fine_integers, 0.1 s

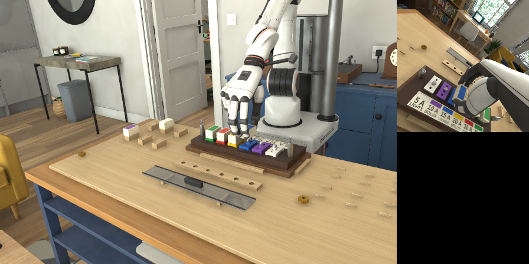R 500 93 954, 0 0 -100, 100 1 0, 48, tips 22 31 177, 34 100 178, 9 101 177, -15 61 79, -31 60 72. Base. Camera 1372 618 1358, -71 -60 -37, -62 78 -7
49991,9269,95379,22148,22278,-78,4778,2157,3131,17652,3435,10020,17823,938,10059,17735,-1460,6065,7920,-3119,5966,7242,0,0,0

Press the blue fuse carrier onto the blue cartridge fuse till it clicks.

50015,9209,95447,22156,22280,-76,3282,2443,6314,16846,3226,8287,17426,860,8591,17267,-1413,6047,7913,-3052,5956,7253,-4,-1,0
